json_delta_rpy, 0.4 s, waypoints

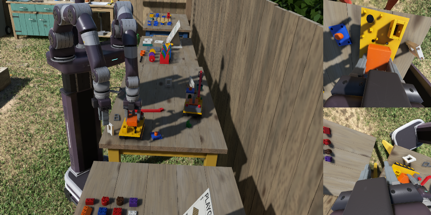R 466 -223 1005, -1 1 -100, -96 28 1, 41. L 378 18 881, 0 0 -100, -75 -66 0, 55. Base. Camera 1461 -848 1677, -63 63 -46, 69 72 4

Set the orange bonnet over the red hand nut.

{"right": {"position": {"x": 0.3, "y": -0.2, "z": -0.2}, "rotation": {"roll": -0.1, "pitch": 0.0, "yaw": 0.0}}, "left": {"position": {"x": -0.2, "y": -0.5, "z": -5.9}, "grip": 0.69}, "base": {"forward": -0.1, "left": -0.1, "turn_left": 0.0}}
